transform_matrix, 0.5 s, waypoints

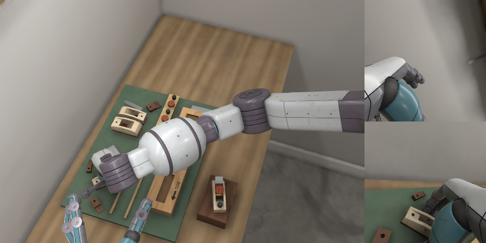R 794 16 32, 0 -1 -100, 76 -65 1, 62, tips 22 17 153, 30 99 154, 6 99 154. L 610 221 428, 33 -93 17, -94 -34 1, 119, tips 22 14 152, 30 -130 154, 6 -130 154. Base. Camera 369 444 1130, 22 -54 -81, -92 -38 1
right matrix: 0.651 0.759 -0.001 0.794 0.759 -0.651 -0.009 0.016 -0.007 0.005 -1.000 0.032; gripper: 0.062; thumb: 0.022 0.017 0.153; index: 0.030 0.099 0.154; middle: 0.006 0.099 0.154
left matrix: -0.052 -0.941 0.333 0.610 0.163 -0.337 -0.927 0.221 0.985 0.006 0.171 0.428; gripper: 0.119; thumb: 0.022 0.014 0.152; index: 0.030 -0.130 0.154; middle: 0.006 -0.130 0.154
base: 0.000 0.000 0.000

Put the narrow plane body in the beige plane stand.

right matrix: 0.658 0.753 -0.001 0.794 0.753 -0.658 -0.010 0.014 -0.008 0.006 -1.000 0.050; gripper: 0.051; thumb: 0.022 0.023 0.153; index: 0.030 0.093 0.155; middle: 0.006 0.092 0.154
